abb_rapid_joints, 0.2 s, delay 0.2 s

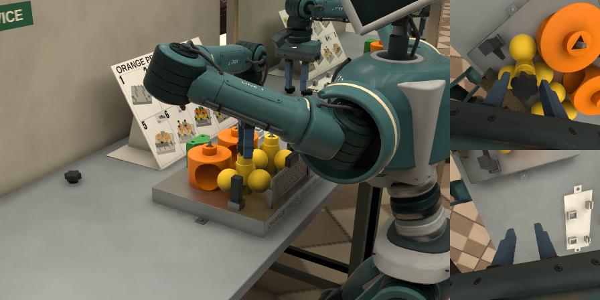R joints 123 59 -99 124 -65 97 -25, 339 -225 209, -1 0 -100, 100 -1 -1, 31. L joints 118 37 -101 129 -69 81 129, 311 101 150, 1 0 -100, 66 -76 1, 49. Torso joints 364. Base. Camera -236 1103 644, 47 -79 -40, -86 -52 1
T_ROB_R: MoveAbsJ [123.4,59.3,-99.2,124.2,-64.7,97.0,-24.5], vmax, fine, tool0;
T_ROB_R: g_MoveTo 31.2;
T_ROB_L: MoveAbsJ [117.5,36.7,-100.8,128.9,-69.5,81.2,129.5], vmax, fine, tool0;
T_ROB_L: g_MoveTo 48.7;
Set_torso [364.1];
Set_base [0.0,0.0,0.0];

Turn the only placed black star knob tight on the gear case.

T_ROB_L: MoveAbsJ [119.3,36.3,-102.6,128.8,-68.7,79.9,150.3], vmax, fine, tool0;
